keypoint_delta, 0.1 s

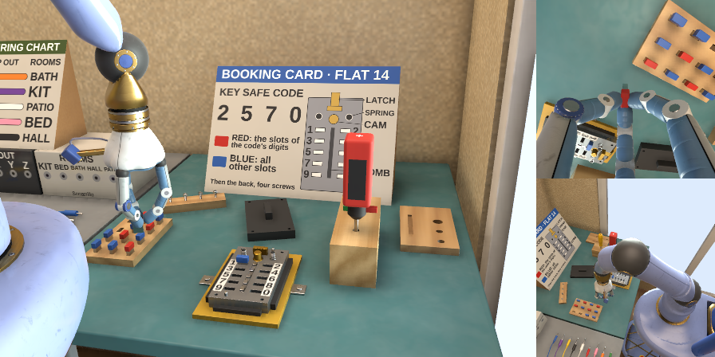R -218 339 730, -2 100 0, 27 0 96, 5, tips 0 -12 145, 9 5 146, -8 4 145. Base. Camera 1197, -1 36 93, 100 4 0

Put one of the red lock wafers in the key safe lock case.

R545500478499500506501500495t500510495i494489494m502498499
